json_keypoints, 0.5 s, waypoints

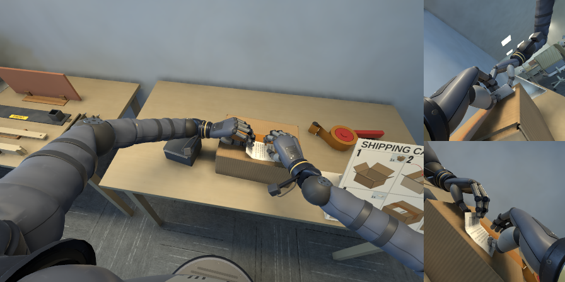R 539 -97 157, 57 29 -77, 69 34 64, 20, tips 15 32 123, 21 66 125, 4 67 125, -12 67 121, -27 69 109. L 532 -28 164, -2 -87 -50, 1 50 -87, 8, tips 16 -37 124, 22 -59 125, 5 -60 125, -13 -54 121, -27 -57 109. Base. Head 12 53. Camera 122 15 694, 59 12 -79, 20 -98 0
{"right": {"points": [471.3, -131.7, 249.7, 525.4, -103.6, 144.4, 552.9, -90.2, 169.6], "thumb": [14.8, 31.8, 123.2], "index": [20.8, 66.2, 125.2], "middle": [4.2, 66.6, 125.5], "ring": [-12.2, 67.1, 121.5], "little": [-27.3, 69.3, 109.2]}, "left": {"points": [534.4, 75.8, 224.5, 532.6, -21.1, 152.4, 532.2, -34.9, 176.3], "thumb": [15.9, -36.9, 123.6], "index": [22.5, -58.7, 125.2], "middle": [5.3, -60.4, 125.4], "ring": [-12.7, -54.5, 120.6], "little": [-27.5, -56.5, 109.3]}, "base": [0.0, 0.0, 0.000], "head": [0.203, 0.919]}

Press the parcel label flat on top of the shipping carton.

{"right": {"points": [472.3, -131.8, 246.3, 521.2, -106.3, 136.4, 558.6, -88.2, 170.3], "thumb": [15.9, 17.3, 126.4], "index": [21.5, 66.6, 125.2], "middle": [4.2, 66.2, 125.0], "ring": [-12.3, 67.0, 121.5], "little": [-27.4, 69.5, 109.2]}, "left": {"points": [535.1, 72.9, 230.5, 533.6, -13.9, 141.0, 532.7, -47.9, 199.8], "thumb": [14.4, -9.4, 122.8], "index": [20.7, -73.4, 125.4], "middle": [4.5, -72.8, 125.5], "ring": [-12.7, -73.9, 121.5], "little": [-27.6, -76.2, 109.3]}, "base": [0.0, 0.0, 0.001]}
